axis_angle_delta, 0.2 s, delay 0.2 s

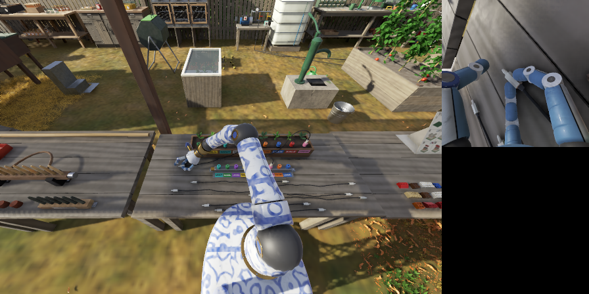R 515 390 12, -13 69 -71, 14 -69 -71, 35, tips 0 -52 146, 13 -3 142, -11 -3 140. Base. Head 0 51. Camera 16 151 826, 63 0 -78, 0 -100 0

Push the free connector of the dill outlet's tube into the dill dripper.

position: 0.3 -0.6 5.7; rotation: -0.11 -0.89 0.43 4.5; gripper: 3.2; thumb: 0.0 0.0 0.0; index: -2.1 -0.1 -1.2; middle: 2.0 0.0 -1.1
base: 0.0 0.0 0.0
head: 0.1 0.0
